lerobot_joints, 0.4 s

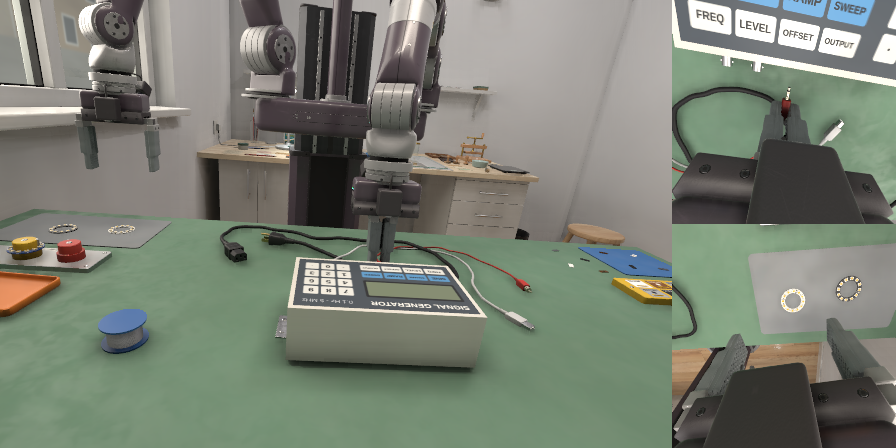R joints 47 19 36 99 0 25 -47, 302 -445 135, 0 0 -100, 0 -100 0, 94. L joints -24 63 8 75 -3 30 18, 525 -8 47, 8 0 -100, -14 -99 -1, 8. Torso joints 737. Camera 1002 -168 266, -93 17 -32, 16 98 8
{"right_j1.pos": 46.7, "right_j2.pos": 19.5, "right_j3.pos": 36.5, "right_j4.pos": 99.0, "right_j5.pos": -0.1, "right_j6.pos": 25.0, "right_j7.pos": -46.6, "right_grip.pos": 100, "left_j1.pos": -23.6, "left_j2.pos": 62.8, "left_j3.pos": 7.9, "left_j4.pos": 74.5, "left_j5.pos": -3.2, "left_j6.pos": 30.4, "left_j7.pos": 18.5, "left_grip.pos": 9, "t1.pos": 737.3}

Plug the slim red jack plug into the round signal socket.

{"right_j1.pos": 46.7, "right_j2.pos": 19.5, "right_j3.pos": 36.5, "right_j4.pos": 99.0, "right_j5.pos": 0.0, "right_j6.pos": 25.1, "right_j7.pos": -46.7, "right_grip.pos": 100, "left_j1.pos": -23.2, "left_j2.pos": 64.1, "left_j3.pos": 7.2, "left_j4.pos": 72.5, "left_j5.pos": -2.6, "left_j6.pos": 31.4, "left_j7.pos": 18.0, "left_grip.pos": 0, "t1.pos": 737.3}
